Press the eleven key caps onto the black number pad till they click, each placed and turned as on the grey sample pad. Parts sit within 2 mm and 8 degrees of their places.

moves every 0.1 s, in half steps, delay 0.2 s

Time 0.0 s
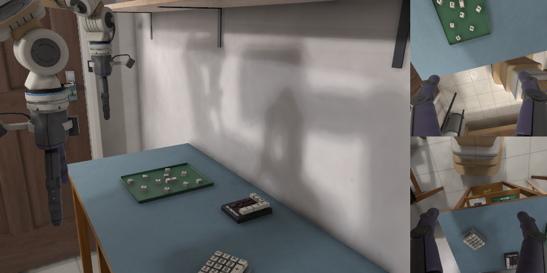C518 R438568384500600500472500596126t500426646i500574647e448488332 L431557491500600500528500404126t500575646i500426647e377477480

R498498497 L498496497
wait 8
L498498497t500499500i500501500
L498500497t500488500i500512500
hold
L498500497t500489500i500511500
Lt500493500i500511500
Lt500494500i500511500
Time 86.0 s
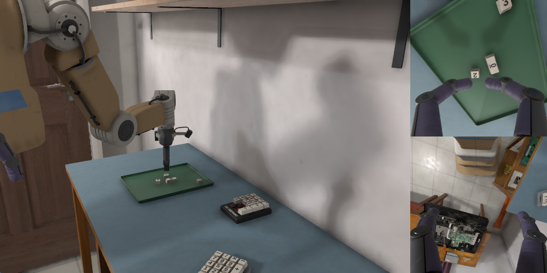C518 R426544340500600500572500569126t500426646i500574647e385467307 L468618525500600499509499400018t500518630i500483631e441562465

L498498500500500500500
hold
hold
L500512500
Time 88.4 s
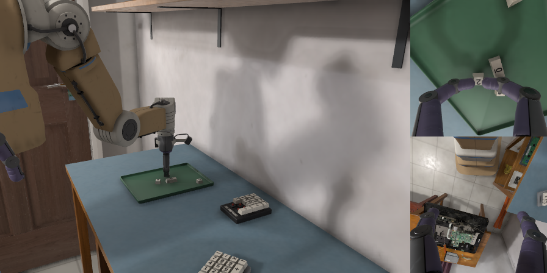C518 R426544340500600500572500569126t500426646i500574647e385467307 L468622525500600500506500400009t500513630i500487630e443562465

L555472444498582500500
L562486437498592500500
L567494432498596500500
L569496432498598498500
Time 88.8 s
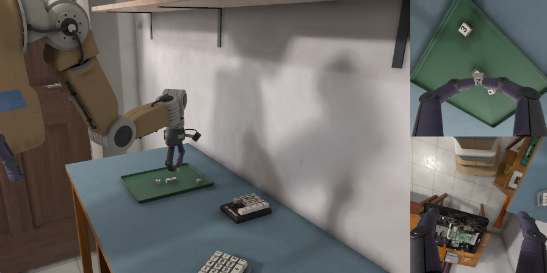C518 R426544340500600500572500569126t500426646i500574647e385467307 L478615516499600501460500408009t500513630i500487630e441564461

L567496434498596498500
L567498432498596498500
L567498432498596498500
L565496434498594498500
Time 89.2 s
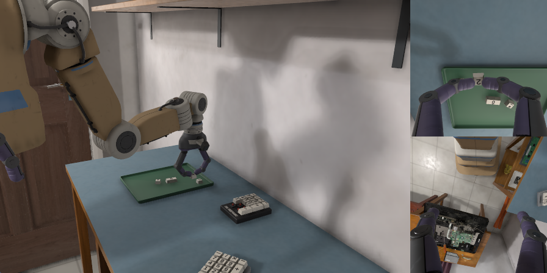C518 R426544340500600500572500569126t500426646i500574647e385467307 L493615502499600501410500456009t500513630i500487630e445566455

L567496434500596498500
L565496434500596498500
L567496432498596500500
L565496434498594500500
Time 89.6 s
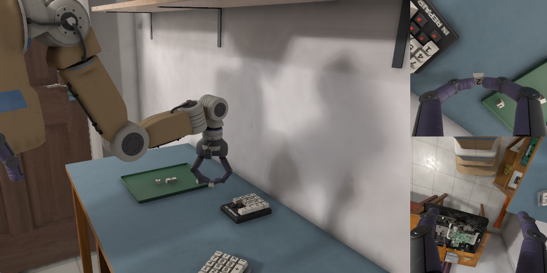C518 R426544340500600500572500569126t500426646i500574647e385467307 L507615488500600501403499523009t500513630i500487630e451566450

L562498439498588498500
L551498448498574498500
L535500463498552498500
L519500479500532498500
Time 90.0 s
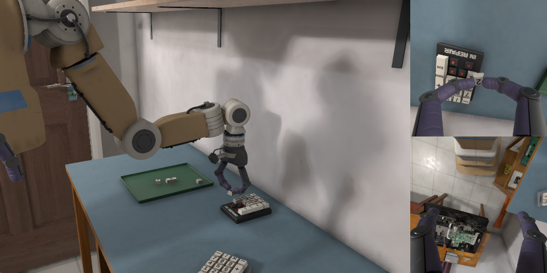C518 R426544340500600500572500569126t500426646i500574647e385467307 L521615475499600500436499577009t500513630i500487630e459563446

L507500489500516498500
hold
hold
hold
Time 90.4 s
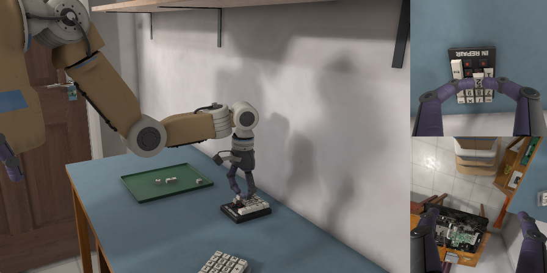C518 R426544340500600500572500569126t500426646i500574647e385467307 L525616471500600500454499589009t500513630i500487630e463561445

L498506502
L498514502498498500500
L498516502
L498512500
L496508501
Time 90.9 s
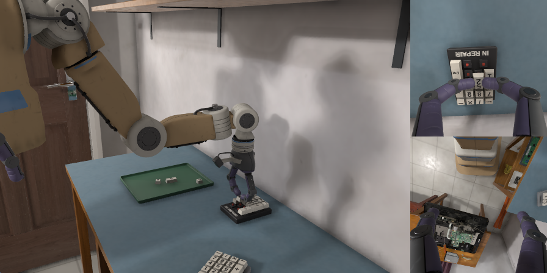C518 R426544340500600500572500569126t500426646i500574647e385467307 L525618471500600500453500588009t500513630i500487630e463561446

L496504501t500494497i500509496
Lt500498499i500503499
Lt500501500i500499500
Lt500504500i500497500
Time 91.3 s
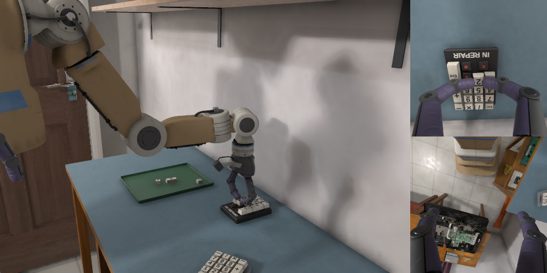C518 R426544340500600500572500569126t500426646i500574647e385467307 L525620471500600499453500588009t500513630i500487630e463561446

Li500496500
Li500497500
Lt500502501
hold
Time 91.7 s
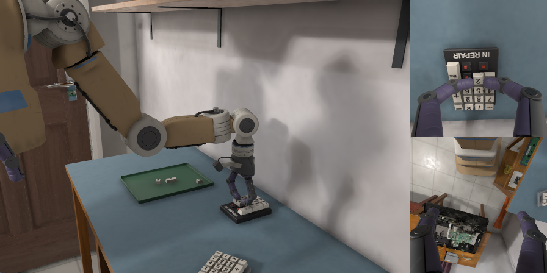C518 R426544340500600500572500569126t500426646i500574647e385467307 L525620471500600500453500588014t500515630i500485631e463561446

Lt500499500i500501500
L500492500t500497499i500504498
L500488502t500495498i500507497
L500488500t500493497i500509495
L498492500t500494497i500509496
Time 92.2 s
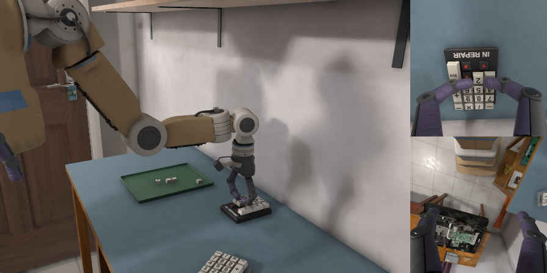C518 R426544340500600500572500569126t500426646i500574647e385467307 L525620471500600499453500588013t500515630i500485630e463561446

Lt500498502i500502503
Lt500499503i500500504
Lt500499503i500501504
Lt500496501i500504501
Lt500499499i500501499
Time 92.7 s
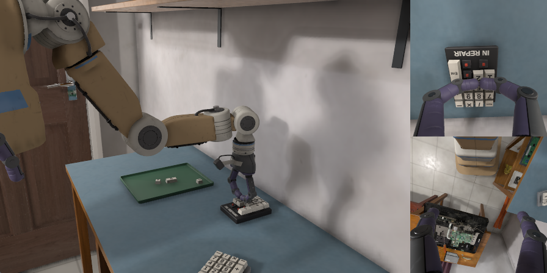C518 R426544340500600500572500569126t500426646i500574647e385467307 L526619471500600499453500588000t500509630i500492630e463561446

Lt500496497i500506496
L496504501t500498498i500504498
L496510501
L496514499i500503499
L498512498t500497499i500505498
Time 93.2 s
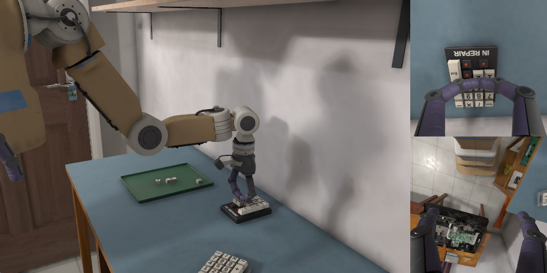C518 R426544340500600500572500569126t500426646i500574647e385467307 L526619471500600499453500588000t500507629i500494630e463561447

L496512499t500494498i500508496
L496510499500500500500t500493497i500510495
hold
hold
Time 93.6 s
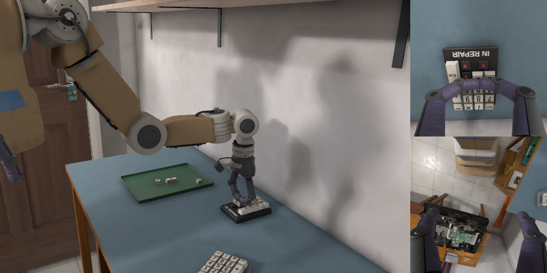C518 R425544340500600500572500569126t500426646i500574647e385467307 L526621471500600500453500588000t500507629i500494629e463561447

L498492498
L496476499t500497499i500506498
L491468509t500506501i500496500
L479470523t500511502i500489501
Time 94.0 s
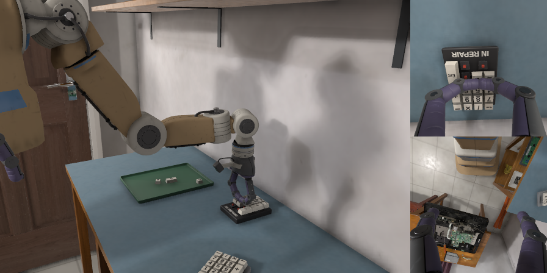C518 R426544340500600500572500569126t500426646i500574647e385467307 L526621472500600500453500588000t500506629i500495629e463561447

L462476548t500510502i500489501
L449482570t500506500
L438488592
L430494603
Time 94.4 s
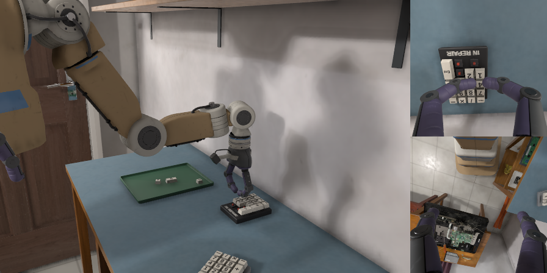C518 R426544340500600500572500569126t500426646i500574647e385467307 L522616476500600500453500588012t500515631i500487630e462561447

L426496607
L426498607
L435502594
L441506583
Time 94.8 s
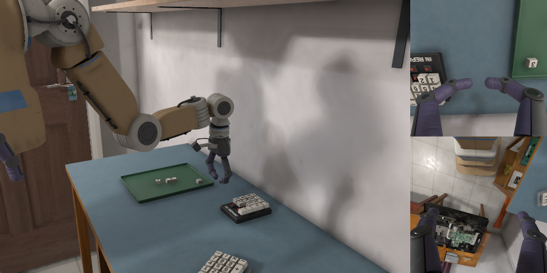C518 R426544340500600500572500569126t500426646i500574647e385467307 L509615497500600499453501588017t500517630i500483631e457561454

L458512561
L473514538
L486510516
L493502505
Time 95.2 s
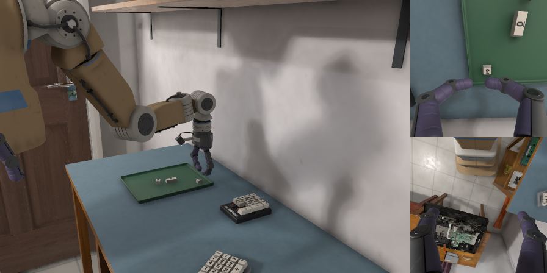C518 R426544340500600500572500569126t500426646i500574647e385467306 L497617514500600499453501588017t500517630i500483631e454559464

hold
hold
L498512502
L501528504
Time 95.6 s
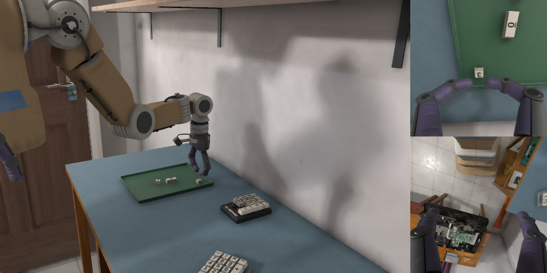C518 R426544340500600500572500569126t500426646i500574647e385467306 L496618516500600500453500588017t500517630i500483631e453559465

L500530502
L498522500502498498500
L498512498
Lt500494500i500505500
